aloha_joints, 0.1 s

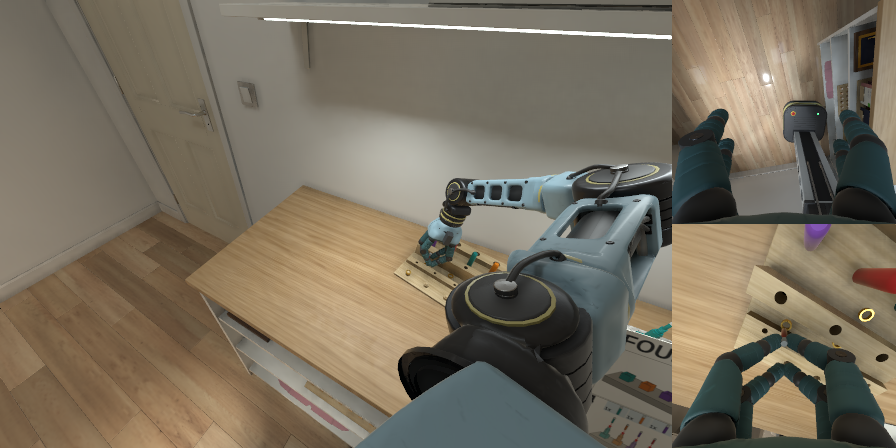R joints 62 105 -97 82 -64 61 -64, 261 -611 61, 5 19 -98, -86 -49 -14, 1, tips 19 -8 130, 19 9 130, -19 5 130, -19 -5 130. L joints 117 42 -101 86 -71 99 -47, 509 213 341, 0 0 -100, 0 -100 0, 112, tips 19 66 131, 19 -66 131, -19 -66 131, -19 66 131. Torso joints 725. Base. Head -46 41. Camera 111 -62 633, 52 -54 -66, -72 -70 0
[2.034, 0.738, -1.761, 1.502, -1.240, 1.720, -0.815, 1.00, 0.019, 0.066, 0.131, 0.019, -0.066, 0.131, -0.019, -0.066, 0.131, -0.019, 0.066, 0.131, 1.087, 1.841, -1.685, 1.438, -1.117, 1.071, -1.120, 0.01, 0.019, -0.008, 0.130, 0.019, 0.009, 0.130, -0.019, 0.005, 0.130, -0.019, -0.005, 0.130, 0.725, 0.000, 0.000, 0.000, -0.799, 0.721]

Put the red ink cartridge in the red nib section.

[2.035, 0.742, -1.761, 1.506, -1.240, 1.719, -0.814, 1.00, 0.019, 0.066, 0.131, 0.019, -0.066, 0.131, -0.019, -0.066, 0.131, -0.019, 0.066, 0.131, 1.038, 1.951, -1.638, 1.615, -1.284, 1.019, -0.988, 0.00, 0.019, 0.002, 0.125, 0.019, -0.009, 0.121, -0.019, -0.013, 0.120, -0.019, 0.012, 0.120, 0.725, 0.000, 0.000, 0.000, -0.797, 0.721]
